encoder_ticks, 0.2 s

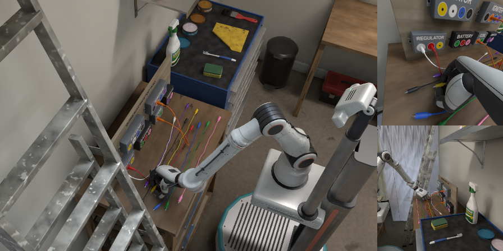R joints -40 29 116 -91 41 152, 607 303 -2, 30 30 -91, 71 -70 0, 8, tips 25 48 155, 24 94 156, 8 62 106, -14 57 94, -30 55 84. Torso joints 517. Base. Camera 177 1174 1737, 20 -58 -79, -92 -38 5
1591,2376,3367,1015,2516,3774,8,25,48,155,24,94,156,8,62,106,-14,57,94,-30,55,84,517,0,0,2048

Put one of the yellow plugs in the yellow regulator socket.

1592,2380,3368,1011,2514,3780,8,24,48,154,24,94,156,8,62,106,-14,57,94,-30,55,84,517,0,0,2048
